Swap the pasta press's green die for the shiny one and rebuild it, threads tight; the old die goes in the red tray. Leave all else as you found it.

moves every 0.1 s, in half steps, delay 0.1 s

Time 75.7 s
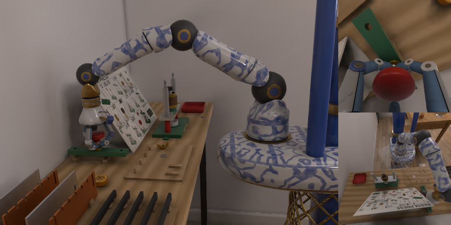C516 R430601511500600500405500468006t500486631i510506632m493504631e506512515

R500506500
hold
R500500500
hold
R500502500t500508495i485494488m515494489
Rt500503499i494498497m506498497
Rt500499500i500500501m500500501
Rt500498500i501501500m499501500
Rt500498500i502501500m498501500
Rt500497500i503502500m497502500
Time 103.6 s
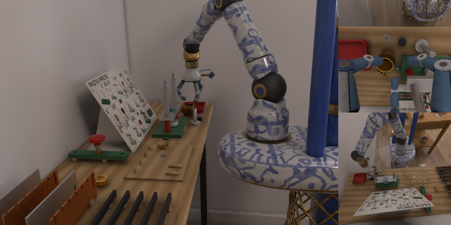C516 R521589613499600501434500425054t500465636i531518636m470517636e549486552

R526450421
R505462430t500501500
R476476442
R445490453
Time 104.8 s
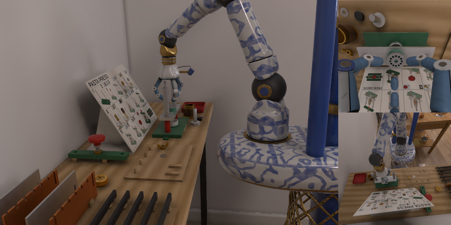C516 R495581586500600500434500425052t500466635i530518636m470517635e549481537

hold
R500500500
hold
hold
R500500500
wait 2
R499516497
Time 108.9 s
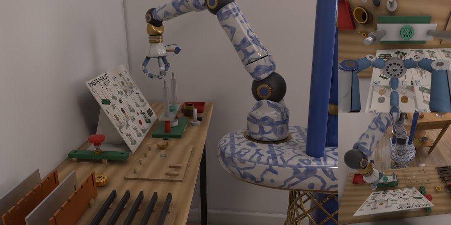C516 R483561601500600499434500425040t500472632i524514632m476513631e541486543

R506564587
R511572583
R512578576
R509584570
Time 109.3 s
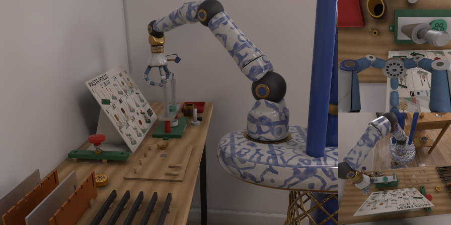C516 R484574619500600499434499425040t500472632i524514632m476513631e534496556

R505588564
R503592556
R503596551
R501596546
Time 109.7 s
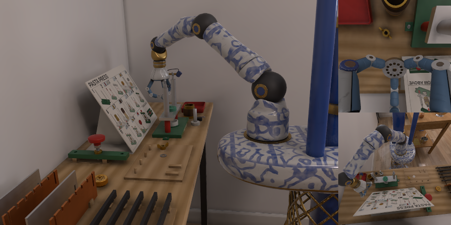C516 R484592631500600499434499425040t500472632i524514632m476513631e530507567

R500590538i489492493
R500574525
R502554514
R499536506
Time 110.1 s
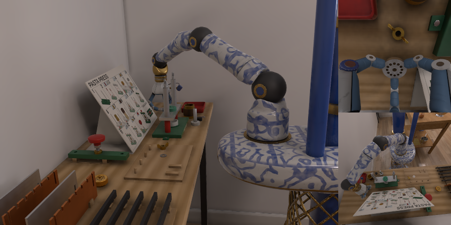C516 R485610638500600499434499425040t500472632i525513632m476514631e527520575

R499524502
R500512500
R503504499
hold
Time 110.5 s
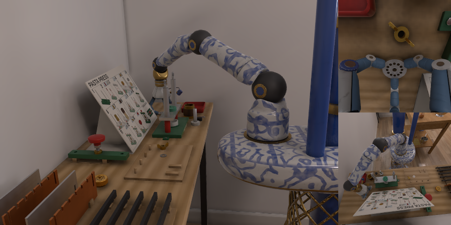C516 R484614639500600500434500425040t500472632i525513632m476514631e527523576

hold
Rt500507497i491494496m509496496
R500502500t500502499i497498499m503498499
Rt500499500i500500501m499500500
Rt500499500i501501500m499500500
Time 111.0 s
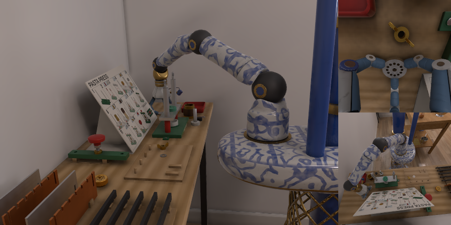C516 R484614639500600500434500425041t500471632i525514632m476514632e527523576

Rt500498500i502501500m499501500
Rt500498501i502501501m499501500
Rt500496502i503502503m497502502
Rt500496503i504502504
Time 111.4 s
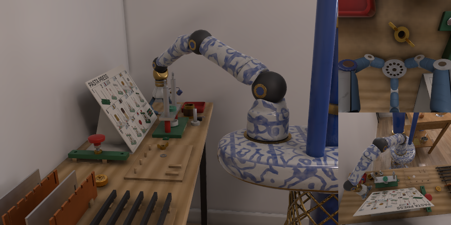C516 R484614639500600500434500425044t500469632i526514631m474514632e527523576

Rm497502502
Rt500497502i504502504m497502502
Ri505503504
Rt500497501
hold
Rt500498500i506503504
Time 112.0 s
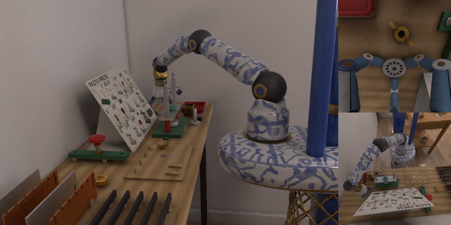C516 R484613639500600500434500425049t500466634i527515634m472516634e527522576

Rt500499499
Rt500500499i507504504
Rt500501499
Rt500501501i508504504
R501502498
R502480496t500501501i508505504m499501501
R501452494i508504504m501500500
R501420485i501501500m501500500
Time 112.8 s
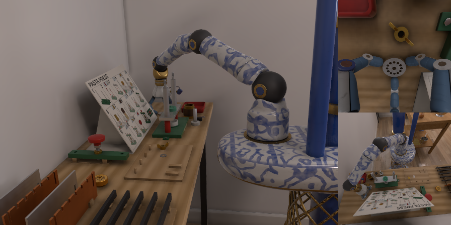C516 R485612639500600499434499425053t500466634i532517637m471517635e527522576

R501402471t500500501i496498498
R502398458i495498497m499500500
R502400449m499500500e512434447
R503402443e515436445
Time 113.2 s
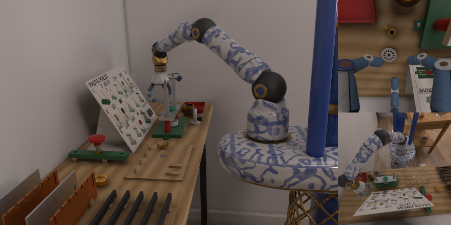C516 R485593633499600500433500425052t500467635i531517636m471517635e530510569

R500402439
R500406435
R499412429
R496418421
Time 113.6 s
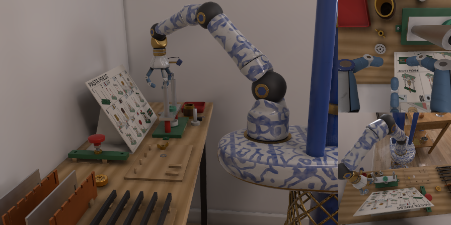C516 R485573621499600500433500425052t500466635i530517635m471517635e534497558

R495426414
R504438407
R515450406
R534474414
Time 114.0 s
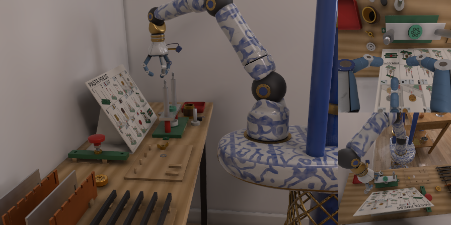C516 R485558603499600501433500425052t500466635i530517635m471517635e541486545

R546502429
R543540448
R531572467
R517594484
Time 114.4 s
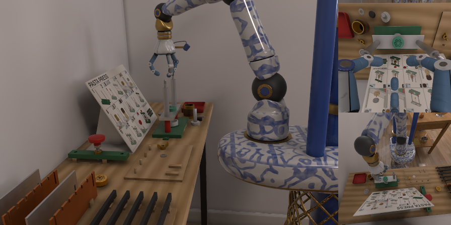C516 R493558588499600500434500425052t500466635i530517635m471517635e552479535

R507600495
R503586499
R500564500
R501534498
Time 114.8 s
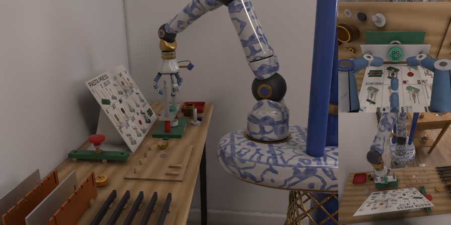C516 R495577586500600500434500425052t500466635i530517635m471517635e549480536

hold
hold
hold
R496520498
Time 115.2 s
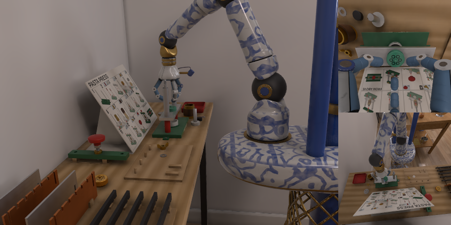C516 R495582586500600500434500425052t500466635i530517635m471517635e548481537

R496540495
R496542498
R498532499
R500526500
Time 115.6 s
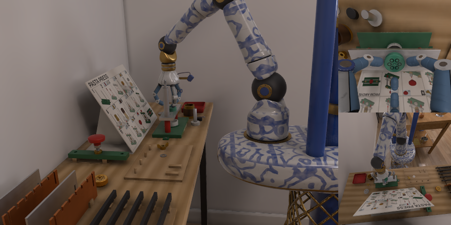C516 R495588585500600500434500425052t500466635i530517635m471517635e545482539

R500524500
R502514501
hold
hold
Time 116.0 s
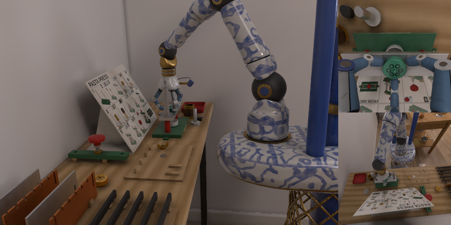C516 R495592585500600500434500425052t500467635i530517635m471517635e544484540

Rt500501498i497498498m503498498
Rt500507498i492495498m508496498
Rt500502500i497498499m503498499
Rt500505498i492495496m508495496
Rt500509496i486492492m513492492
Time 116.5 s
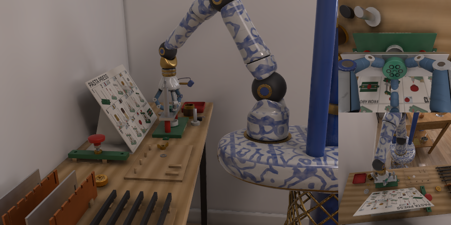C516 R495593585500600500434500425045t500469634i526515634m474515633e544484540

Rt500512495i484491491m515491491
Ri485492492m514493492
Rm514493493
hold
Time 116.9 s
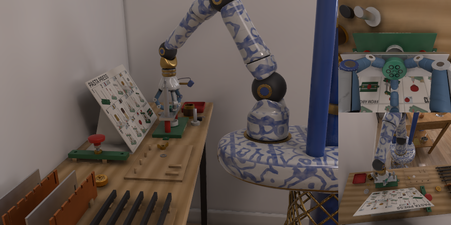C516 R495593585500600500434500425042t500471633i525514632m475514632e543484540

Rt500510495
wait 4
R498496499
hold
hold
R500498500
hold
R500492500
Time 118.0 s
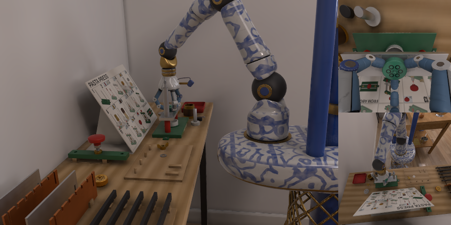C516 R495592585500600500434500425042t500471633i525514632m475514632e544484540

R500480500
R512472504
R533472510
R559482522
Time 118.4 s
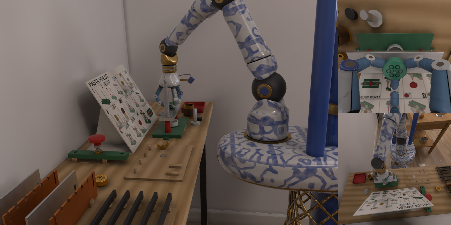C516 R496589585500600500434500425042t500471633i525515632m475514632e545483539

R582494529
R594504536
R599510543501500498500
R589512554
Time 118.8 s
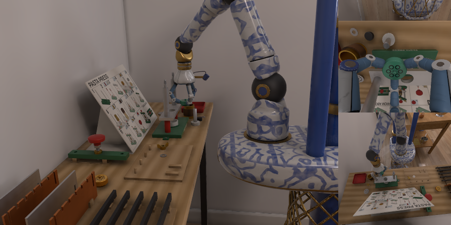C516 R514588592499600500434499425042t500471633i525515632m475514632e553480539

R575512569
R551512583i487492493
R528512598
R511512605
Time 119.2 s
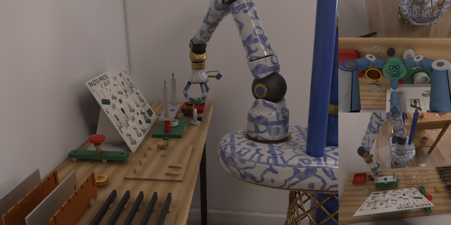C516 R527591607500600500434499425042t500471633i525514632m475514632e555481545

R501510606e467546568
R496508606
R492508606
R489508607
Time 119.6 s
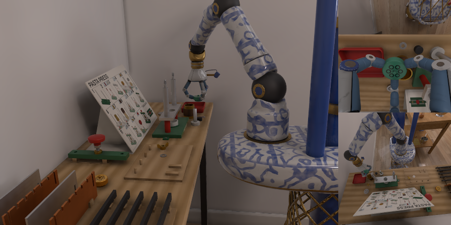C516 R528593630500600499434499425042t500471633i525514632m475514632e549491560

R486506604
R488506591
R491504570
R492502545
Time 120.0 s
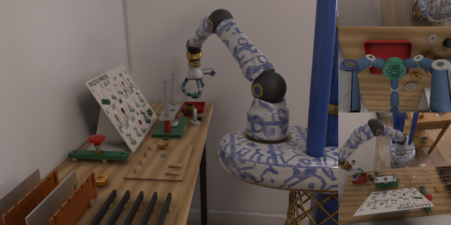C516 R526595650500600499434499425042t500471633i525514632m475514632e546504575

hold
R500498504
R500496500t500511494m513493494
hold
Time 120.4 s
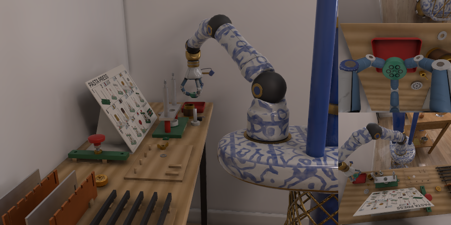C516 R525595654500600500434500425042t500471633i525514632m475514632e546509580

R499506497503500504500
R503518495503500511500
R506528492504500518500
R506532492503500520500
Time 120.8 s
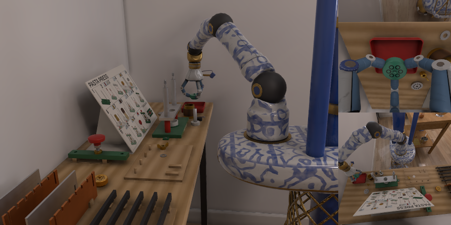C516 R525598654495600501434498425042t500471633i525515632m475514632e547508579

R504528493503500515500
R499526497
R498524499
R496522500
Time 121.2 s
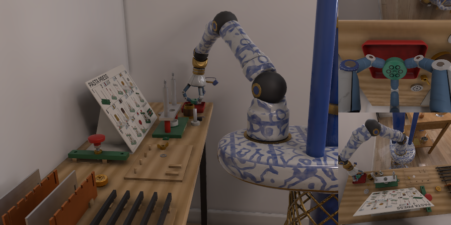C516 R526605653486599503434493425042t500471633i525515632m475514632e551507580

R496520500
R496520500
R497516501
R500508500
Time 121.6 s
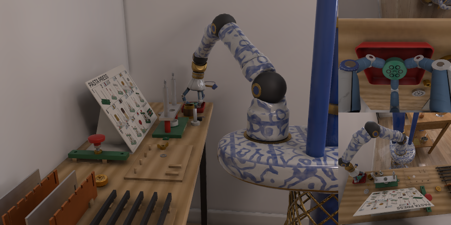C516 R525609653486599503434493425042t500471633i525515632m475514632e550509581

hold
hold
Rt500508496i490493496m510494496
Rt500503499i496498499m504498499
Rt500499500i501500500m500501500
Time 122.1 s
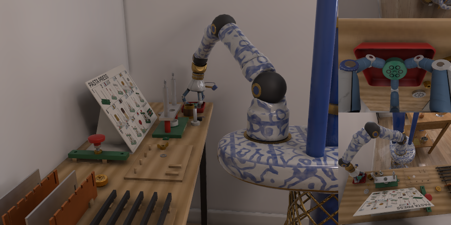C516 R525610653486599503434493425042t500471633i525515633m475515633e550509582

Rt500498500i501500500m499500500
Rt500498500i501500499m499501499
Rt500498500i502501500m499501499
Rt500497502i504502503m497502502
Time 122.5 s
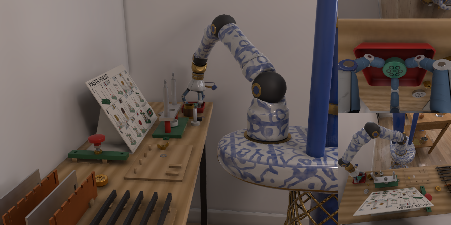C516 R525610653486599503434493425046t500469633i527516633m473516633e550509582

R500500500m497502503
Rt500498501i502501502m498501502
hold
R500496500
R503484499
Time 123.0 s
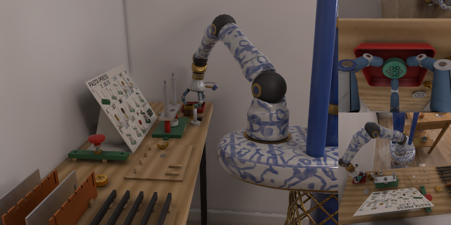C516 R525610653486599503434493425053t500466634i530517636m470518635e550509582

R504472500
R505466498
R503462499499500497500
R497450505497500485500
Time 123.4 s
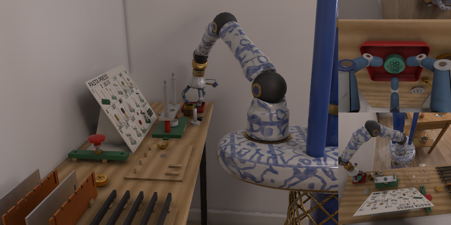C516 R525605653486599503434493425053t500466634i530517636m470518635e551507580

R494438512493500474500
R494434508495500479500
R496428503498498490500
R501412498499496497500
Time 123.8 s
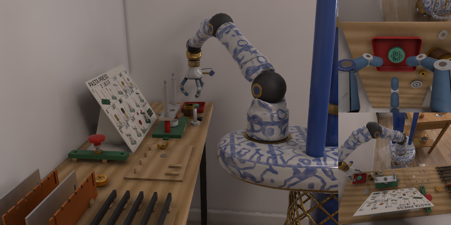C516 R525593654499600501434500425053t500466634i530517635m470518635e547508579

R500398500498494499500
R500390500500494500500
R500388500500494500500t500499502m499500501
R499388497500494500500
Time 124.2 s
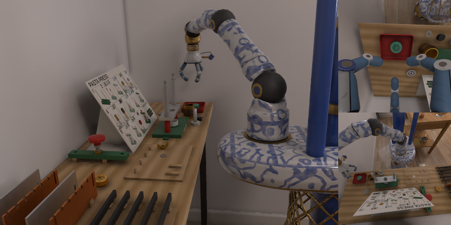C516 R525573654500600501436500423053t500466634i530517635m470518635e549504577

R498392495498494499500
R492404485498494499500
R484422471498494499500
R470448450499494502500
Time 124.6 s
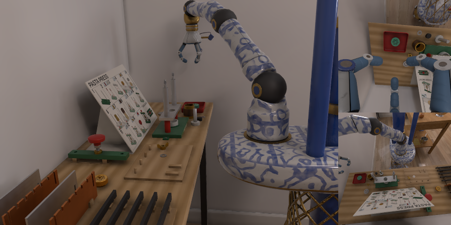C516 R525550653500600501440501420054t500465636i530517635m469518636e550505578

R457472432499494502500e483448437
R449494417500494500500e483440421
R444508409498494499500
R444514405498494499500
